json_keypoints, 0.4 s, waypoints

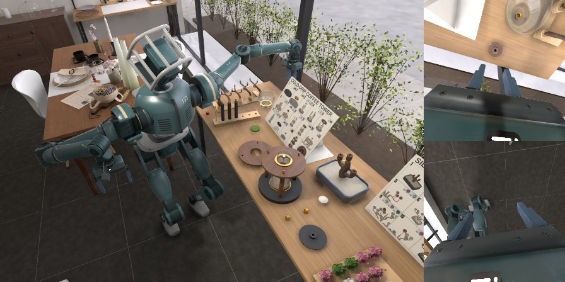R 268 -370 216, 0 0 -100, -12 -99 0, 97. L 115 793 191, -1 1 -100, -99 16 1, 40. Base. Camera 1115 -431 1053, -64 40 -66, 58 81 -7
{"right": {"points": [267.8, -369.5, 335.9, 275.5, -311.7, 215.9, 261.1, -427.6, 215.9]}, "left": {"points": [115.8, 792.2, 310.8, 85.7, 797.8, 191.0, 144.7, 788.4, 190.6]}, "base": [0.0, 0.0, 0.000]}

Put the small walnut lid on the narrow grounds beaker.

{"right": {"points": [267.7, -369.4, 335.9, 275.4, -311.6, 215.8, 261.0, -427.5, 215.9]}, "left": {"points": [112.8, 788.2, 145.5, 82.9, 793.0, 25.6, 142.0, 783.7, 25.5]}}
